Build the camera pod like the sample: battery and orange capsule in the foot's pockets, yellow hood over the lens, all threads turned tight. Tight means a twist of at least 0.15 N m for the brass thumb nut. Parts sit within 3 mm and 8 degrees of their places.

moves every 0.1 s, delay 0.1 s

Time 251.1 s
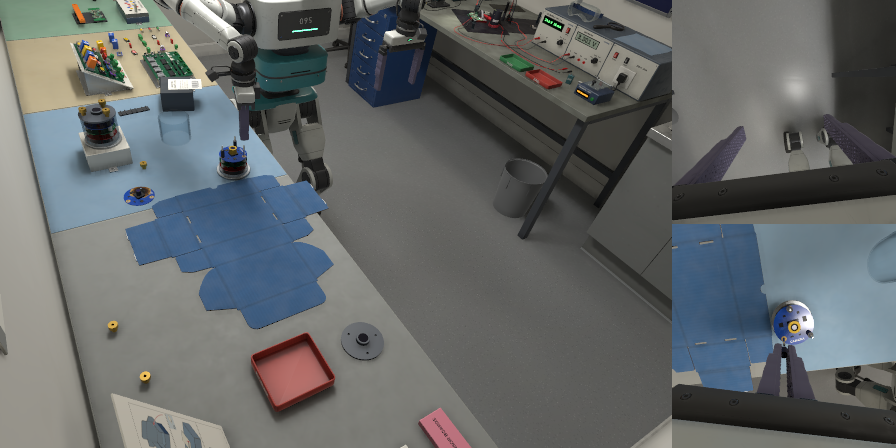C542 R453701557500600500475500597009e396618603 L567678619500600500414500449128e588622690

hold
R499506499
R499511499
R499511499
R499508499
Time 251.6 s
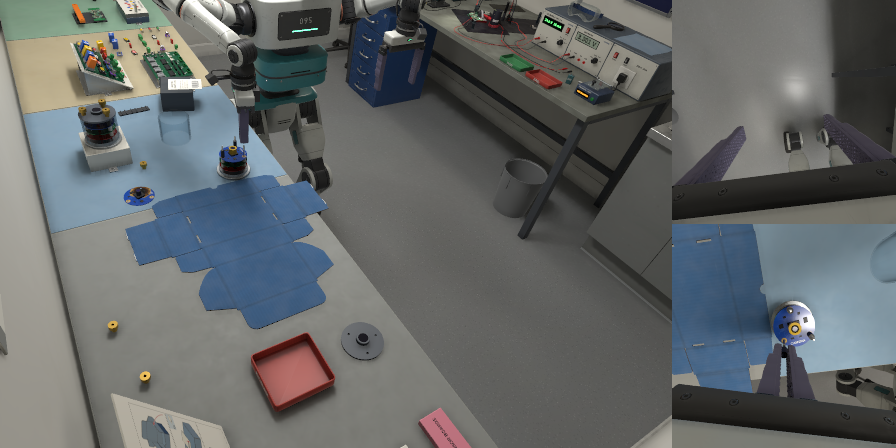C542 R453705557500600500475500597009e396619602 L567678619500600500414500449128e588622690

R500506500
R500505500
R500503500
hold
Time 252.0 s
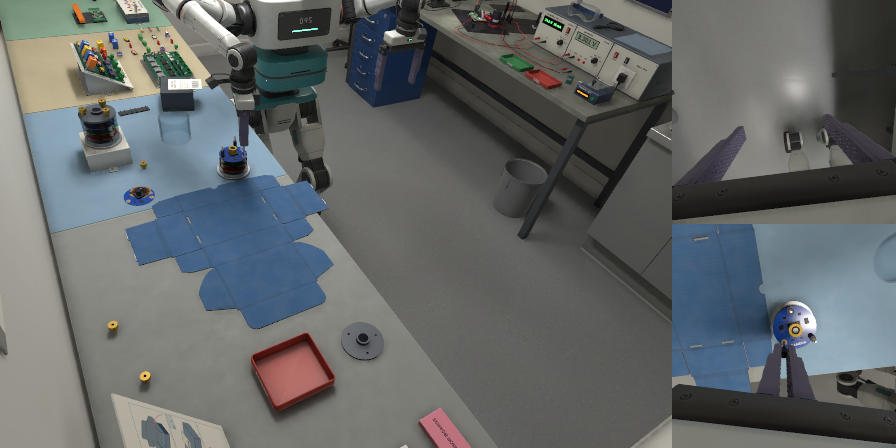C542 R453707557500600500475500597009e396620602 L567678619500600500414500449128e588622690

hold
hold
R499506500
R499513500
R500518500
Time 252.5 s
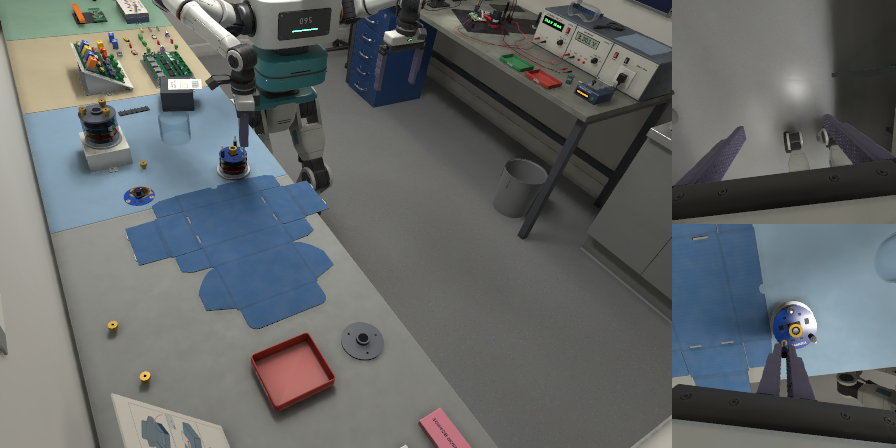C542 R452709557500600500475500597009e396621601 L567678619500600500414500449128e588622690

R500519500
R500515500
R500509500500500500510
R500505500500500500507
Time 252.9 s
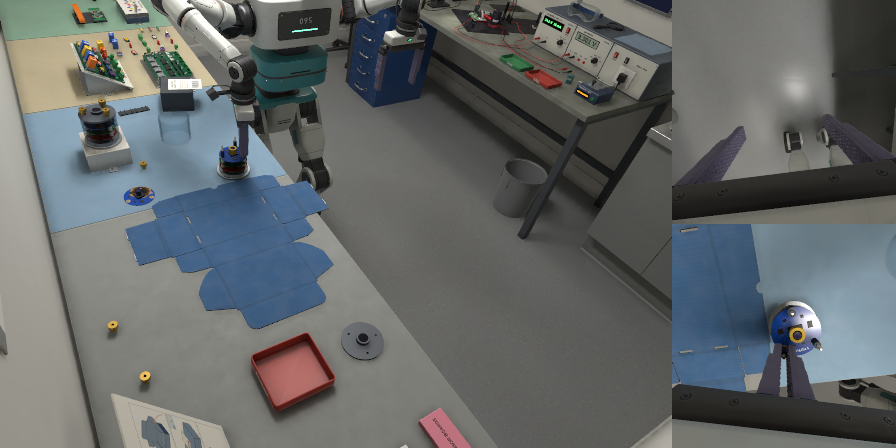C542 R452716557500600500475500597009e397623600 L567678619500600500414500449128e588622690

hold
hold
hold
hold
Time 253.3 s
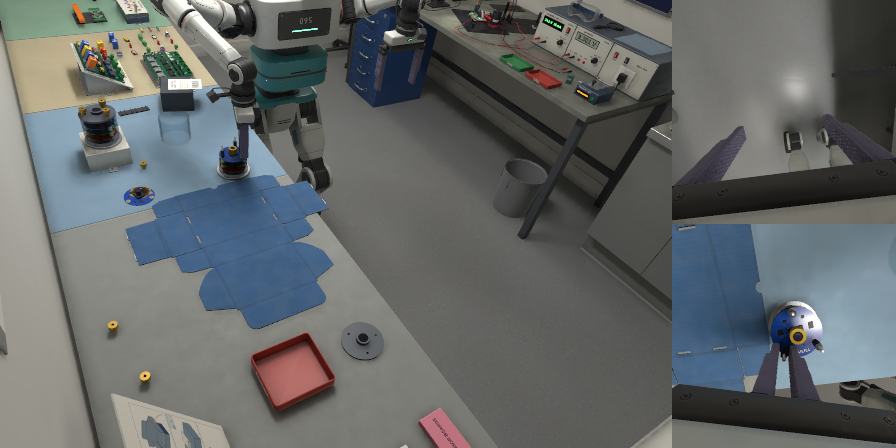C542 R452717557500600500475500597016e397623600 L567678619500600500414500449128e588622690

hold
hold
R500492500
R499483500
R495473503
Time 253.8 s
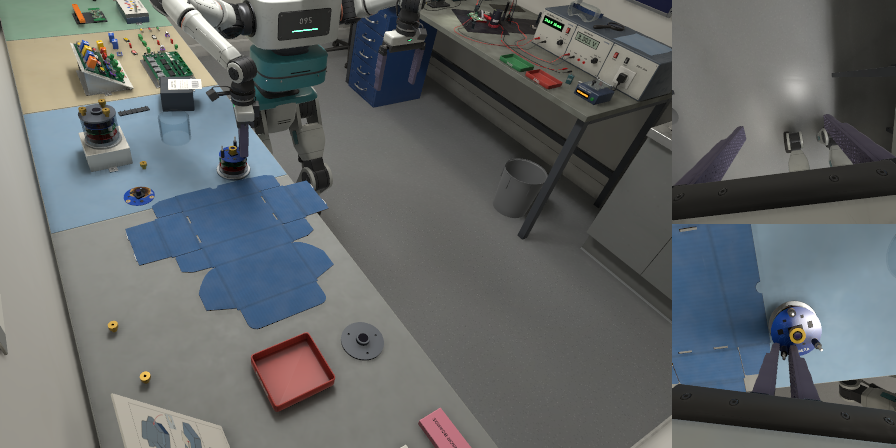C542 R452713557500600500475500597016e396622601 L567678619500600500414500449128e588622690

R488466508500500500540
R475473517500500500540
R463484525500500500540
R457492528500500500540e453521527
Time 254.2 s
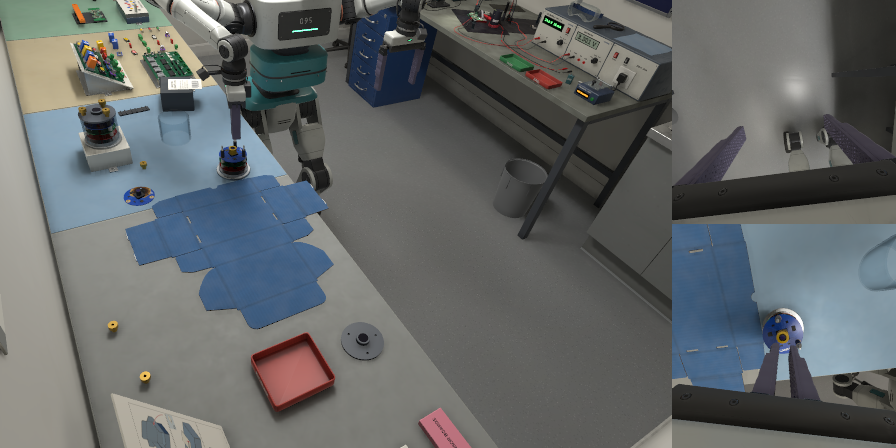C542 R442702563501600500475501597035e383621609 L567678619500600500414500449128e588622690

R458496529501500501540e454531526
R463499526501500501540
R468501522501500501540
R471501519501500501540e476557511
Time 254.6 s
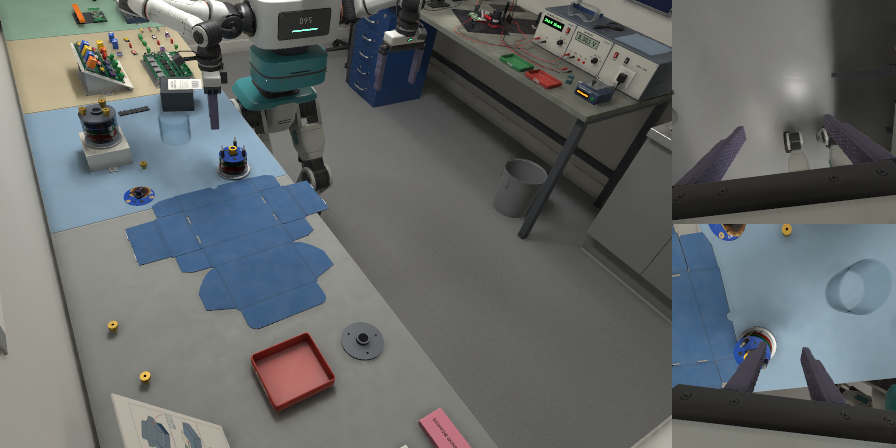C542 R425701574501600500475501597075e364638619 L567678619500600500414500449128e588622690

R479501514501500501539e486564502
R486502509e499554495
R490502508e501532499 Le500502500
R489502508e498513505
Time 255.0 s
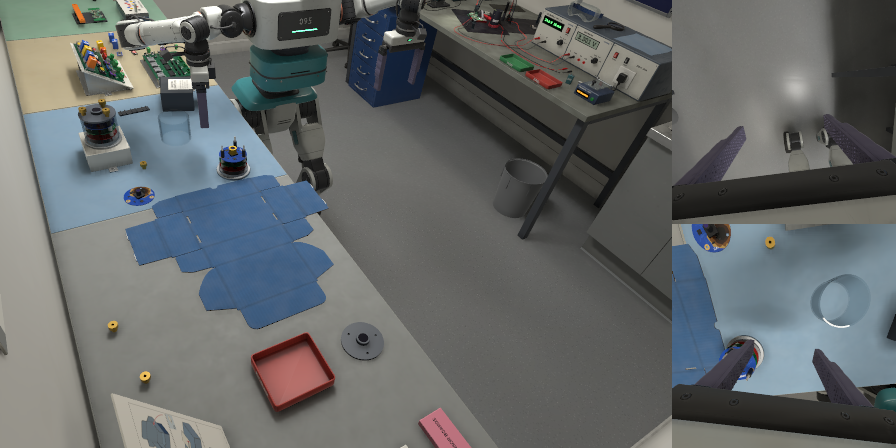C542 R419701578501600500474500597100e361662619 L567679618500600500414500449128e588622690

R488501507e496505508
R489501507e496506508
R490501506e495506509
R491501506e495503509
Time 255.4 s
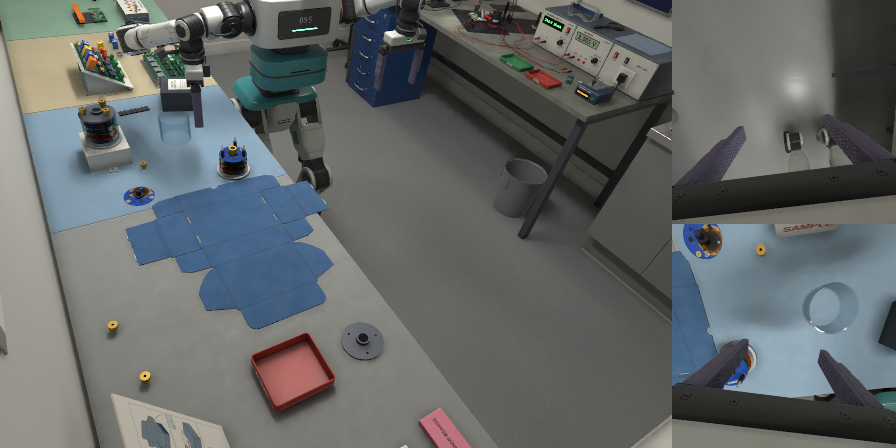C542 R414701581501600500475500597114e359666623 L567679619500600500414500449128e589622690

R489501508e495501510
R485502511e493502515
R481502513e490502522
R479502513e491502523
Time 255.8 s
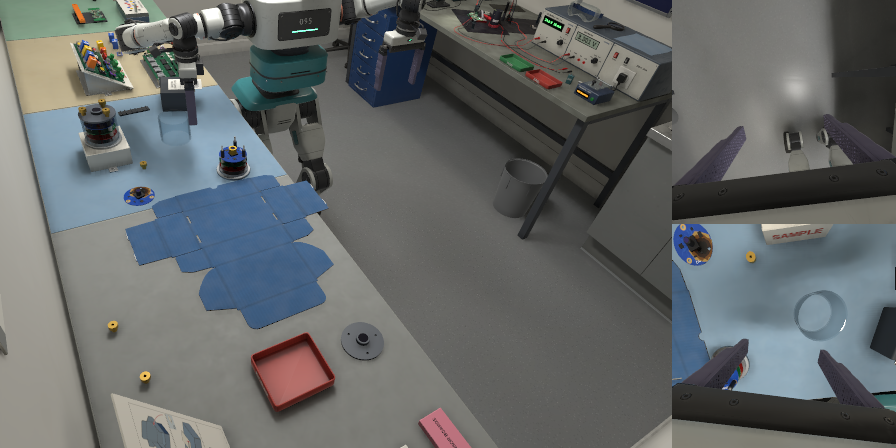C542 R407702585501600500475500597114e356667630 L567678618500600500414500449128e588622690

R478503514e490503527
R472507519e491506533
R468510522e491509540
R474511517e494508533
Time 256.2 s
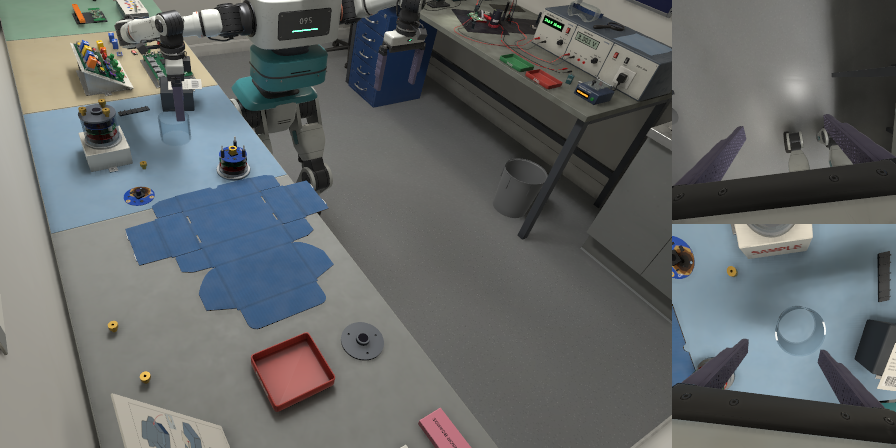C542 R395705593501600500475500597114e351670645 L567678619500600500414500449128e589622690

R486511510e498509519
R495507504
hold
hold
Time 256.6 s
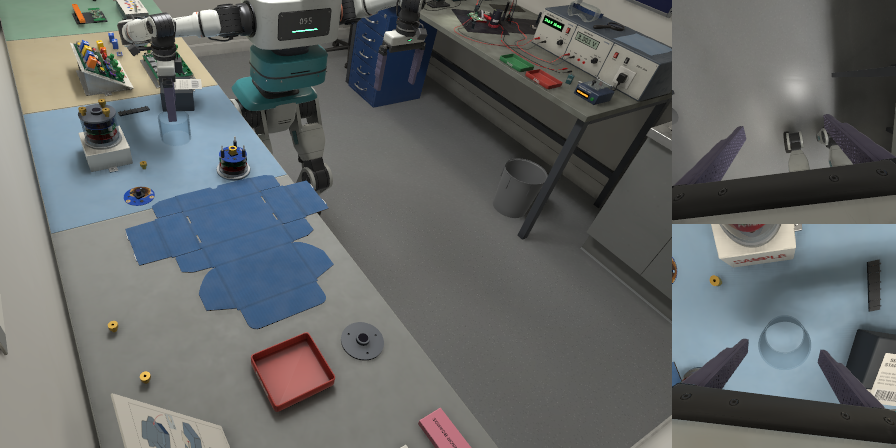C542 R391708595500600500475500597114e350672650 L567678619500600500414500449128e588622690

R500507501e501507502
R500515501e502512504
R500523501e502512508
R500527501e503515509
